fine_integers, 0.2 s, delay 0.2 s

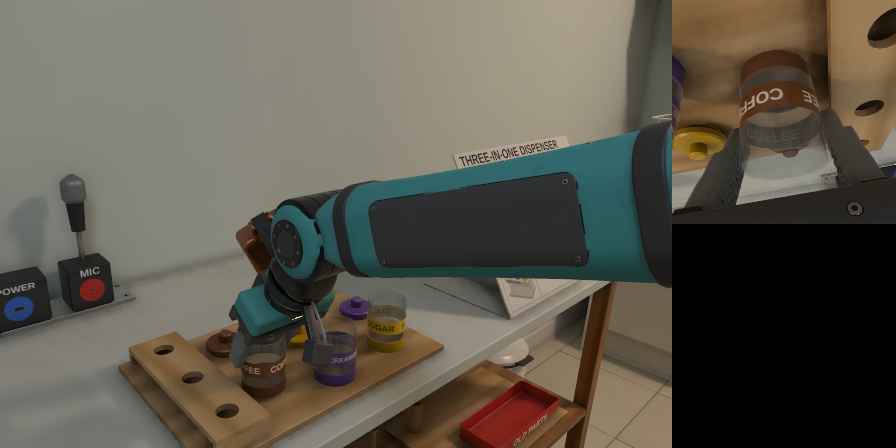R 517 -128 888, 52 -15 -84, 27 96 0, 57. Camera 114 316 1249, 52 -79 -31, -83 -56 2
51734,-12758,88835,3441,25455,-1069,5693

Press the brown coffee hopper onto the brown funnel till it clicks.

52205,-15059,95564,3776,25404,-1169,4713
